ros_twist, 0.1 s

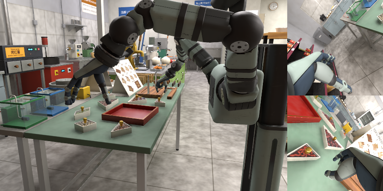R 396 -514 83, 0 0 -100, 99 -14 1, 22, tips 13 15 105, 13 64 105, 5 36 62, -8 34 55. L 502 450 264, 1 0 -100, -100 -8 -1, 81, tips 13 10 103, 18 -89 104, 3 -89 105, -11 -90 102. Base. Camera 267 980 411, 16 -96 -23, -99 -17 0

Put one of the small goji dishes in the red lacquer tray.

right_twist: {linear: {x: 0.010, y: 0.124, z: 0.001}, angular: {x: -0.01, y: 0.00, z: 0.54}}
right_gripper: {position: 0.022}
right_thumb: {thumb_x: 0.000, thumb_y: 0.000, thumb_z: 0.000}
right_index: {index_x: 0.000, index_y: 0.000, index_z: 0.000}
right_middle: {middle_x: 0.000, middle_y: 0.000, middle_z: 0.000}
right_ring: {ring_x: 0.000, ring_y: 0.000, ring_z: 0.000}
left_twist: {linear: {x: 0.000, y: 0.000, z: 0.000}, angular: {x: 0.00, y: 0.00, z: 0.00}}
left_gripper: {position: 0.081}
left_thumb: {thumb_x: 0.000, thumb_y: 0.000, thumb_z: 0.000}
left_index: {index_x: 0.000, index_y: 0.000, index_z: 0.000}
left_middle: {middle_x: 0.000, middle_y: 0.000, middle_z: 0.000}
left_ring: {ring_x: 0.000, ring_y: 0.000, ring_z: 0.000}
cmd_vel: {linear: {x: 0.000, y: 0.000}, angular: {z: 0.00}}
